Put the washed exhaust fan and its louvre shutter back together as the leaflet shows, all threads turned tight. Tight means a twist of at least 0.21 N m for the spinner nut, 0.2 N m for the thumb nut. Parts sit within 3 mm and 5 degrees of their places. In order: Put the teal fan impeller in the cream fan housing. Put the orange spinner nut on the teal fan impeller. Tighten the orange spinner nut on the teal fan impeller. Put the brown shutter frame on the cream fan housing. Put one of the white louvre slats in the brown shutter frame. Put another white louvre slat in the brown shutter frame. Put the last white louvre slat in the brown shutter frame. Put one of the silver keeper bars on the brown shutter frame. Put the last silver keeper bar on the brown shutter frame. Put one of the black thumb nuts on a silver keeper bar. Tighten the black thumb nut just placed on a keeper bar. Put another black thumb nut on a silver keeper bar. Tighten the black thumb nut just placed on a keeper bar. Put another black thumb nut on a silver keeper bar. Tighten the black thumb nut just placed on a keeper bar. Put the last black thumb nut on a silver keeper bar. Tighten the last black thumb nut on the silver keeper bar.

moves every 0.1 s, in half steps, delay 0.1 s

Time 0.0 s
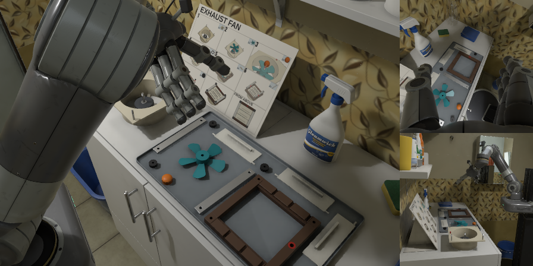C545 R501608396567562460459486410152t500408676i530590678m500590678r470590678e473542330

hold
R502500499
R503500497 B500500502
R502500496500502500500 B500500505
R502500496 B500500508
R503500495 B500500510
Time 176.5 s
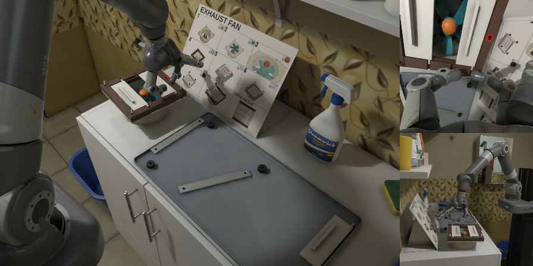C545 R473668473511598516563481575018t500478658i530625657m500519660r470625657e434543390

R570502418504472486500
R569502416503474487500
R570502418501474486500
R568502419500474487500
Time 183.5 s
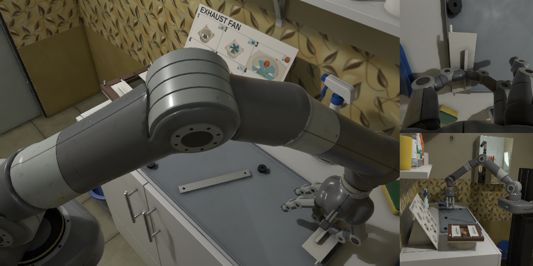C545 R572685359496600505432494573000t500486658i530600674m500508660r470604672e495563331

R452460546502486490500i500495502m500488493r500495503
R438450557503482487500
R434448564501478486500
R430448567501478489500
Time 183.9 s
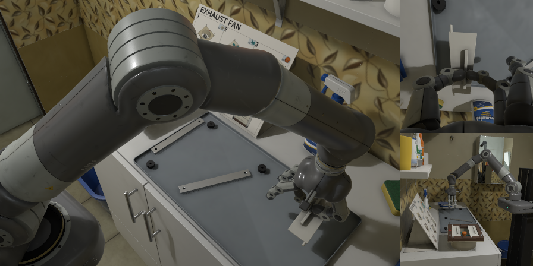C545 R560675371505600506422500563000t500486658i530595676m500508660r470600675e483549334

R429450568500478490500
R429452568500476490500
R427456569501476492500
R427460569501476492500
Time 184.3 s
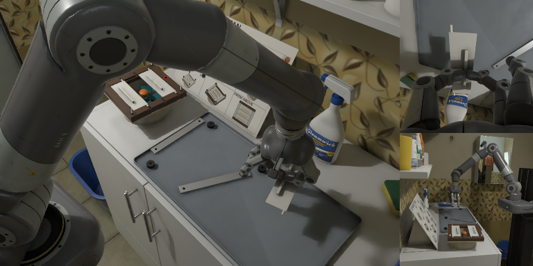C545 R546666384511599508414506550000t500486658i530595676m500508660r470599675e472540337

R429464571499476493500
R427466572499476496500
R427470572499476496500
R427474572500474497500
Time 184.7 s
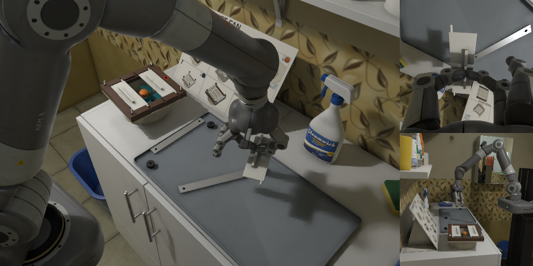C545 R528657402516598510406512531000t500486658i530595676m500508660r470599675e457532342

R425478573500474497500
R425482573499476498500
R425482576500474500500
R424486574501474502500
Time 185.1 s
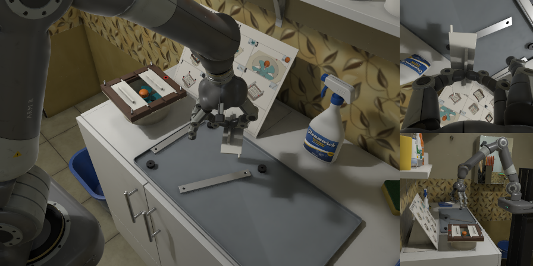C545 R514653416516598512402514515000t500486658i530595676m500508660r470599675e451530345

R424490574498474501500
R424492574498474501500
R424496577498474501500
R425500576498474501500
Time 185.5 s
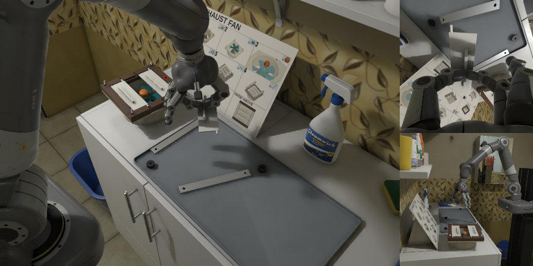C545 R495651435512598514401514492000t500486658i530595676m500508660r470599675e449530351

R425504576498474501500
R425506576497474500500
R424510574494476499500
R424514574494476499500
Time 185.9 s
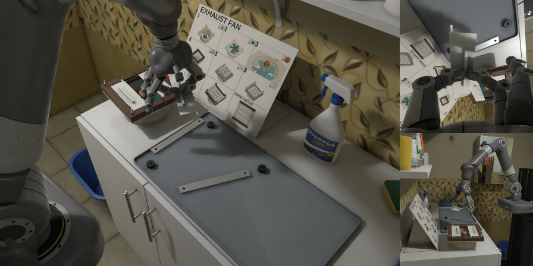C545 R478653451510599513405513473000t500486658i530595676m500508660r470599675e452533360

R425518576496474501500
R427520575494474502500
R425524573491476502500
R425528573491476502500
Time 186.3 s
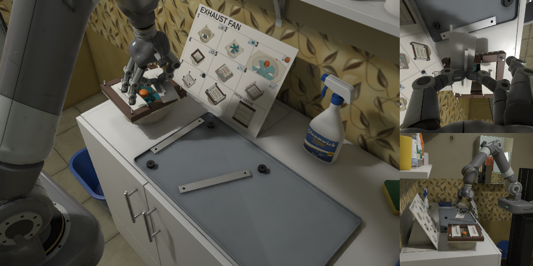C545 R461657468507599508412510454000t500486658i530595676m500508660r470599675e455541375

R432534568493476501500
R444538558494480502500
R459538541496486501500
R476534524498492501500
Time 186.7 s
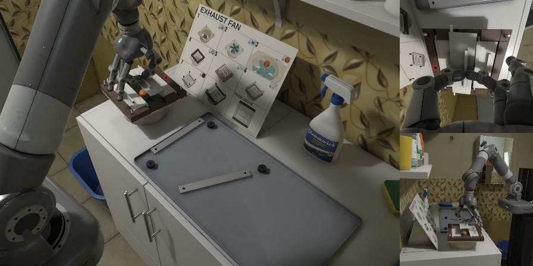C545 R448666481505600503420506441000t500486659i530595676m500508660r470599675e455551391

R489524512
R497512503
hold
hold
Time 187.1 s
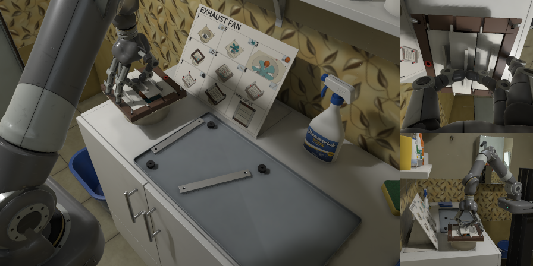C545 R447669482504600503420505440000t500486659i530595676m500508660r470599675e455554393

R500498500500498500500
hold
hold
R502506499495500507500
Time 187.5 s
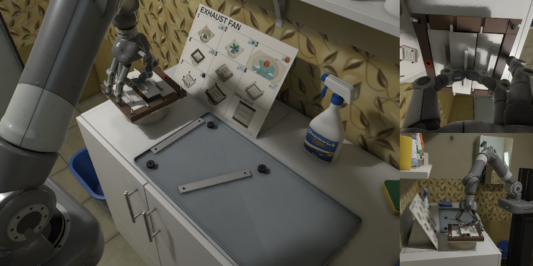C545 R447669482504600503421505439000t500486659i530595676m500508660r470599675e455554393

R503510497492500512500
R503514500492500512500
R500512500493500508500
R500510500
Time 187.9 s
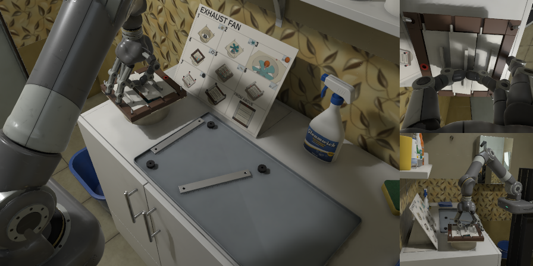C545 R447671482496600497421496439000t500486659i530595676m500508660r470599675e459558396

R500510500
R500508500
R500506500
hold
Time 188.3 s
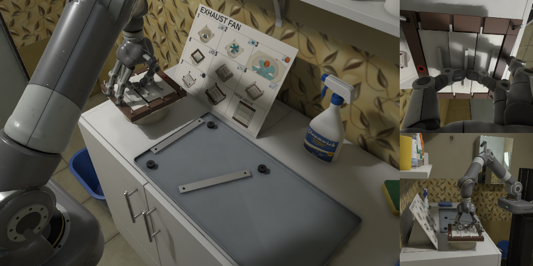C545 R447673482496600497421495439000t500486658i530595676m500508660r470599675e459559396

hold
Rt500505497m500491495
Rt500502499m500497498
Rt500499500m500501500
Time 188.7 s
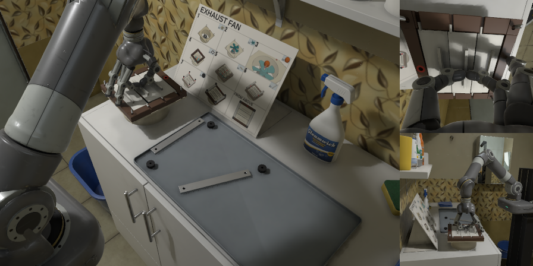C545 R447673482496600496421495439000t500486658i530595676m500508661r470599675e459559397

Rt500498500m500502500
Rt500496500m500504500
Rt500495500m500505500
Rt500494500i500511494m500508500r500512493
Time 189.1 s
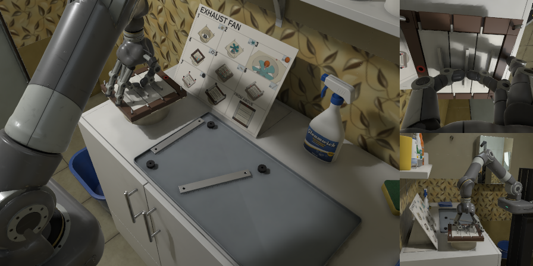C545 R447673482496600496421495439005t500483658i530595676m500512661r470599675e459559397

Rt500496500i500522488r500515491
Ri500529481r500514491
Ri500518488r500510493
Ri500508493r500506495
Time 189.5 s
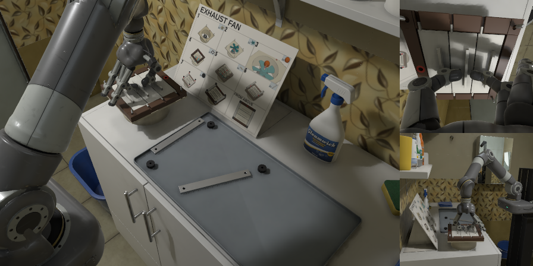C545 R447673482496600497421495439014t500480658i530621661m500518661r470614666e459559397

Ri500504496
Rr500505496
Ri500502498m500500499r500505496
Rt500501499
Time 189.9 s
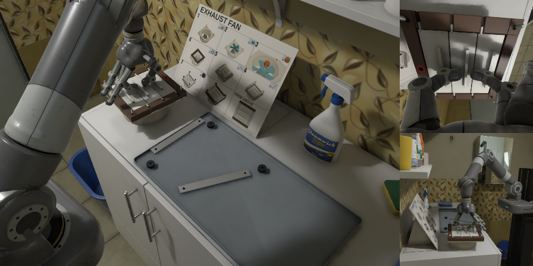C545 R447673482496600497421495439015t500479658i530624657m500518661r470617664e459559396

R500496497r500505496
R502476493502504499500t500501500r500505495
R503456485504508499500t500496500m500505500
R508458465510516497500t500490500m500510500r500504496
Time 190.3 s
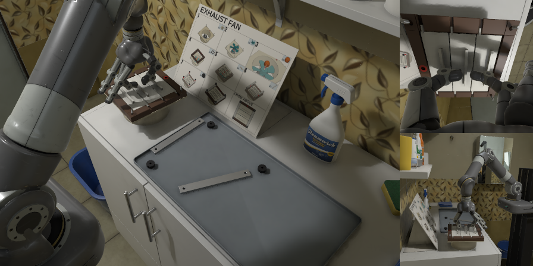C545 R447668480497600499419497441015t500480658i530624657m500518660r470621661e458555393

R514472447516526495500
R517480438518532493500
R517484435519532495500
R518490436517532496500
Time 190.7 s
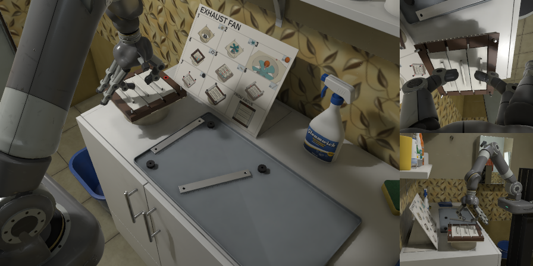C545 R450664470502599511409506458033t500471658i530624657m500527660r470621661e455544381

R521492437517534499500
R525492439516534500500r500505496
R527494437513534500500
R528496439511536501500
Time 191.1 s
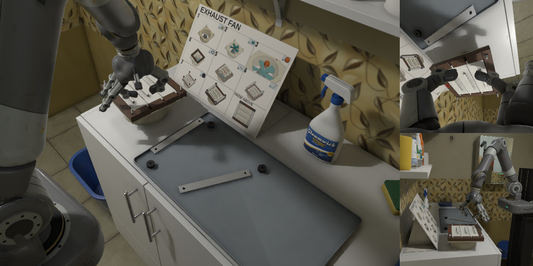C545 R456662454509597523401512488034t500470658i530624657m500528660r470624658e445532362

R531498439511536504500r500501499
R533500440509534505500
R535504441507536505500
R536506445504536505500
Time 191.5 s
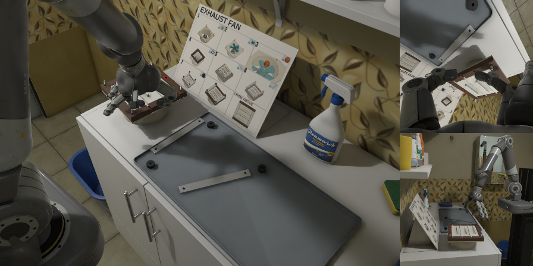C545 R463662441513595528402508517034t500470658i530624657m500528660r470625657e437527353

R538506446502536506500
R540508444502536506500
R541510446501536507500
R544510449500536510500
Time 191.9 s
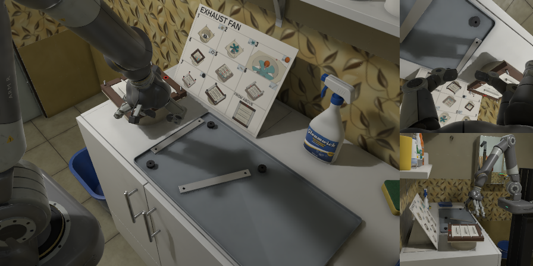C545 R472664429515595526410503543034t500470658i530624657m500528660r470625657e435526349

R546512452500536510500
R548516454498536510500
R547518457498536510500
R550520457497536513500
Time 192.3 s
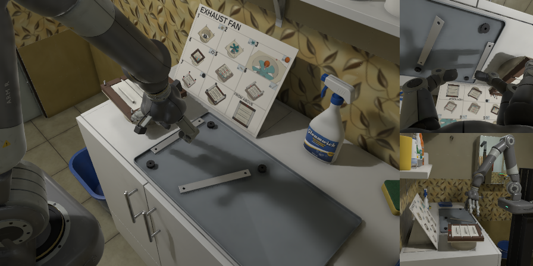C545 R482667419514597521425496567034t500470658i530624657m500528660r470625657e438527348

R550522457496536514500
R552522463496534514500
R554524464494534515500
R555528466491534515500
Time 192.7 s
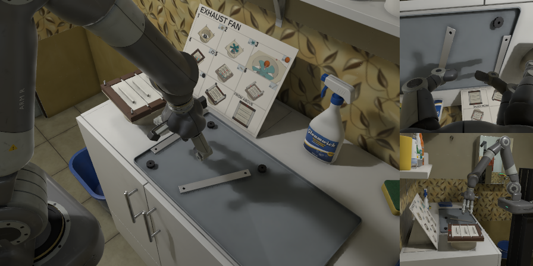C545 R494672410508599515447491584034t500470658i530624657m500528660r470625657e448530349

R554530469491532515500
R548536474491528515500
R542542476492524512500
R529542485494518505500
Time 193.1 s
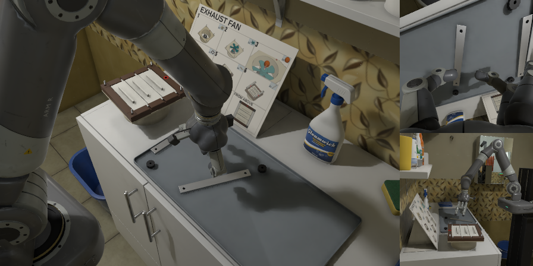C545 R505680404499600508468492594034t500470658i530624657m500528660r470625657e461536352

R514536491497510503500
R505520496
hold
hold
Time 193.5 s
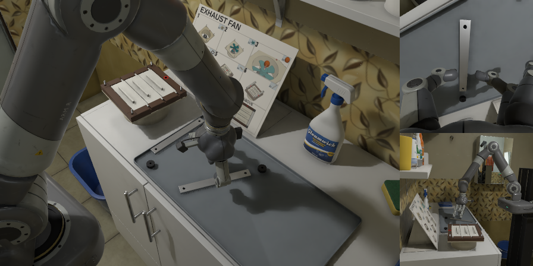C545 R507685403498600507472493596034t500470658i530624657m500528660r470625657e466539354

hold
R498500501
hold
R500512500
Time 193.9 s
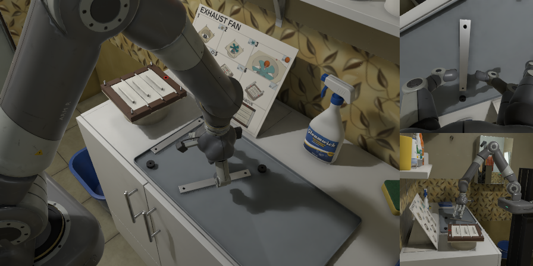C545 R507685403498600507472493596034t500470658i530624657m500528660r470625657e466539354

R502530499
R503544497
R503546497
R502536499
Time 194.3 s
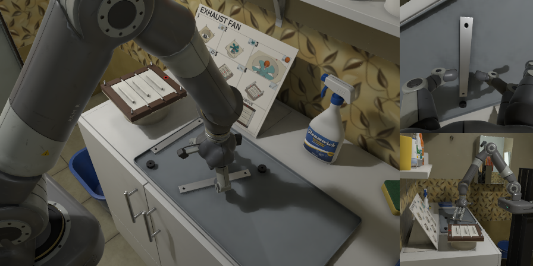C545 R507694402498600507472493596034t500470658i530624657m500528660r470625657e471543357

R500524500
R500514500
R500510500
R500506500
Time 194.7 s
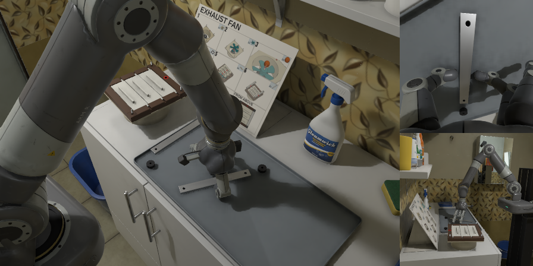C545 R507698402498600507472493596034t500470657i530624657m500528660r470625657e473545358

hold
hold
Rt500504501m500496500
Rm500495500
hold
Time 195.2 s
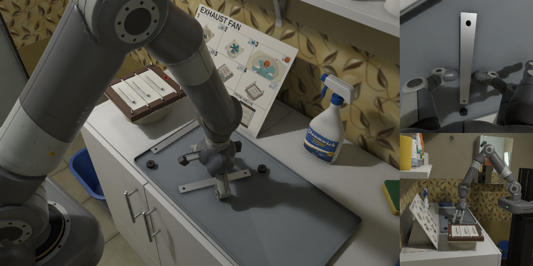C545 R507698402498600506472493596030t500472658i530624657m500525660r470625657e473545359

Rt500504500m500495500
Rm500495500
Rt500503500m500495500
Rt500504500m500495500
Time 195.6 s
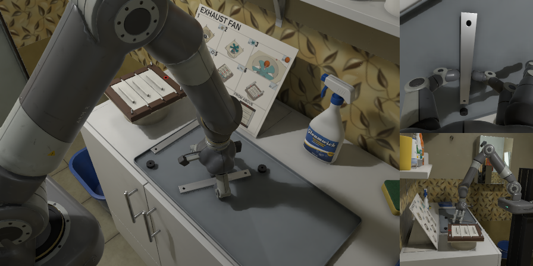C545 R507698402499600506472493596023t500474658i530624657m500520660r470625657e473545359

Rt500504500m500500501
Rt500504500m500501500
Rt500500499m500498499
Rt500501499i500496504m500494497r500497503
Ri500493506r500494505
Rt500502499m500494498r500493506
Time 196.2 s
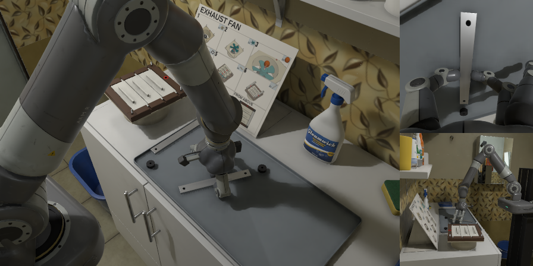C545 R507698402498600507472493596019t500475657i530623658m500518660r470624658e473545359

R497494500t500503499i500494505r500494505
R499488498i500493505r500494505
R500484500t500504499r500495504
R500480500
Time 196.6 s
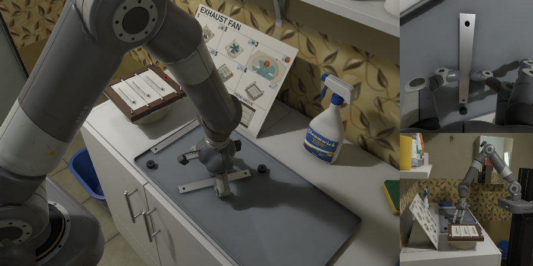C545 R507696402498600507472493596017t500476657i530615665m500516659r470616664e472544358

R500472500t500505499i500493504m500494498
R500464500t500505498i500492505m500493497r500497502
R500466500t500506498i500492505m500492497r500496503
R500472500i500492505m500491496r500495504
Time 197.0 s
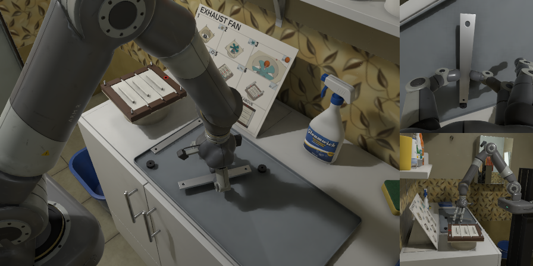C545 R507690402499600507472493596016t500477658i530607670m500516660r470612667e468540355

R500484500i500492504r500495503
Rr500498501
Ri500495502r500498501
Ri500496502r500496502
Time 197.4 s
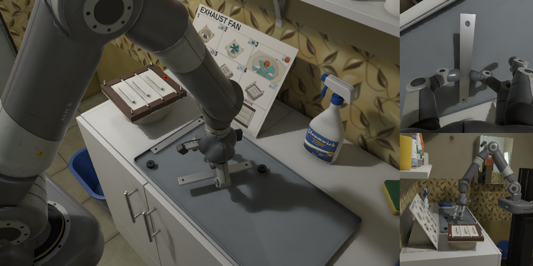C545 R507687402498600507472493596016t500477658i530598675m500516660r470607670e467539354

R497496505
R483482524500498497500r500495503
R468468544503494495500r500495503
R454456558505492491500
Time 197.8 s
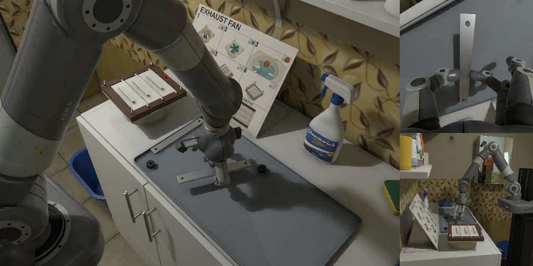C545 R506685405499600507471493596016t500477658i530595676m500516660r470603672e465538355

R447452568505492491500
R445452572505492491500
R444456574507492492500
R444458577505492493500
